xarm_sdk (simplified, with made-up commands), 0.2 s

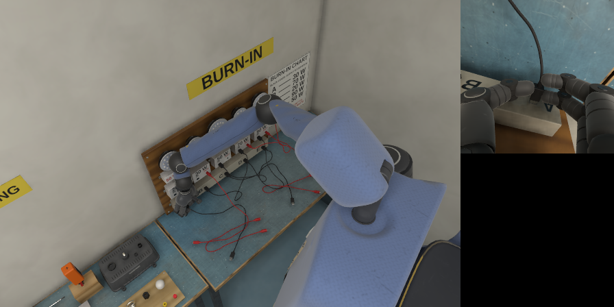R 829 -134 60, 18 -5 -98, -5 100 -6, 9, tips 0 -16 159, 15 15 158, -15 16 161. Base. Camera 8 395 1424, 47 -50 -73, -78 -61 -8
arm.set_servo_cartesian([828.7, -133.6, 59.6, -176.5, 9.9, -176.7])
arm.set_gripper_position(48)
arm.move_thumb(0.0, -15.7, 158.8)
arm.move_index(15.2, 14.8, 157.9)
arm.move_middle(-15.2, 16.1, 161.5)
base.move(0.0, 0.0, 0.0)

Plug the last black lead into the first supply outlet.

arm.set_servo_cartesian([830.8, -133.7, 60.1, -176.5, 10.0, -176.8])
arm.set_gripper_position(0)
arm.move_thumb(0.0, -0.8, 149.8)
arm.move_index(15.2, 7.3, 154.9)
arm.move_middle(-15.2, 0.5, 153.9)
base.move(0.1, 0.0, 0.0)
